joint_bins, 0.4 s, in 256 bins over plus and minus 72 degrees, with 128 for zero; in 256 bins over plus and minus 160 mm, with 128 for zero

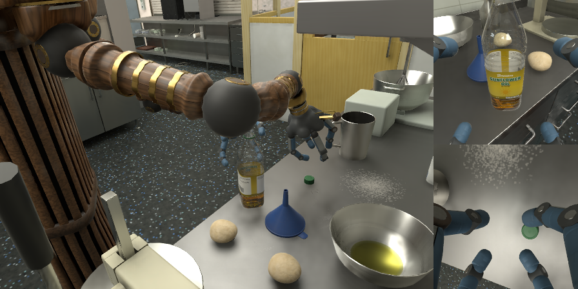R joints 52 79 -102 101 56 -67 -114, 784 -278 127, 40 -3 -91, -90 13 -40, 64, tips 0 -42 179, 42 0 179, 0 42 179, -42 0 179. L joints 41 33 -84 100 -85 57 -111, 543 -189 153, -16 -95 -28, -75 -8 66, 159, tips 0 89 179, 90 -1 179, 0 -90 179, -90 1 179. Torso joints 482. Camera 225 -1056 672, 22 85 -48, 95 -29 -8

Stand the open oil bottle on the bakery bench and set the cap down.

129 128 128 129 126 128 129 84 128 128 128 128 128 128 128 128 128 128 128 128 129 128 128 129 128 129 128 208 128 128 128 128 128 128 128 128 128 128 128 128 128
